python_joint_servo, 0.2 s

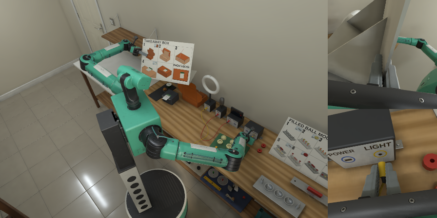R joints 74 34 -111 72 21 -21 -101, 797 -207 867, 74 24 -63, 31 -95 0, 12. L joints 55 127 -65 101 6 78 -63, 335 573 1347, 54 -81 -24, -64 -58 51, 3. Torso joints 740. Base. Camera -69 -954 2247, 21 69 -69, 91 -40 -12
right.servo_j([1.294, 0.585, -1.940, 1.264, 0.371, -0.371, -1.769])
right.gripper.move(0.012)
left.servo_j([0.968, 2.222, -1.129, 1.766, 0.112, 1.354, -1.098])
left.gripper.move(0.003)
torso.move(0.740)
base.move(0.000, 0.000, 0.000)

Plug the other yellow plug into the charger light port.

right.servo_j([1.298, 0.573, -1.947, 1.243, 0.384, -0.360, -1.773])
right.gripper.move(0.000)
left.servo_j([0.977, 2.220, -1.137, 1.766, 0.122, 1.354, -1.103])
left.gripper.move(0.000)
